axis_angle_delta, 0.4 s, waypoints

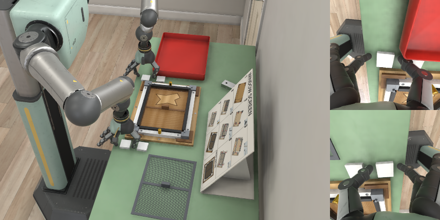R 346 -227 860, 0 0 -100, -100 -1 0, 52, tips 0 -36 145, 23 98 133, 0 35 147, -23 98 133. L 343 220 859, 0 0 -100, 100 1 0, 58, tips 0 38 145, 23 -96 134, 0 -38 146, -23 -97 133. Base. Camera 670 -1199 2025, -12 71 -69, 99 16 0

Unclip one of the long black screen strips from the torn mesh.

right position: 0.7 1.6 5.3; rotation: 0.79 0.62 0.00 1.8; gripper: 4.2; thumb: 0.0 0.5 0.0; index: 0.0 0.3 -0.3; middle: 0.0 -0.5 0.0; ring: 0.0 0.3 -0.3
left position: 0.3 -2.0 5.0; rotation: 0.09 -1.00 0.00 1.2; gripper: 4.5; thumb: 0.0 -0.6 0.0; index: 0.0 -0.7 -0.5; middle: 0.0 0.9 0.0; ring: 0.0 -0.5 -0.4
base: 0.0 0.0 0.0
